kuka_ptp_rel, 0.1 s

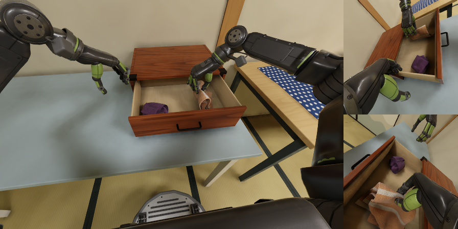R joints 102 47 -97 81 128 -71 -56, 517 -188 123, -1 0 -100, 9 100 0, 6, tips 14 29 124, 21 49 125, 6 51 127, -13 49 122, -28 87 110. L joints 87 45 -58 102 91 -83 5, 482 136 208, 0 0 -100, -61 79 0, 66, tips 15 -6 125, 21 -87 126, 4 -87 125, -13 -87 122, -28 -90 109. Torso joints 260. Base. Head -8 49. Camera 100 -11 465, 65 -9 -76, -14 -99 0

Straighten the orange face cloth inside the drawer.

R: PTP_REL {A1 -1.09, A2 -1.04, A3 -0.08, A4 0.64, A5 -0.84, A6 1.83, A7 0.94}
R: GRIP(0.0)
L: GRIP(66.3)
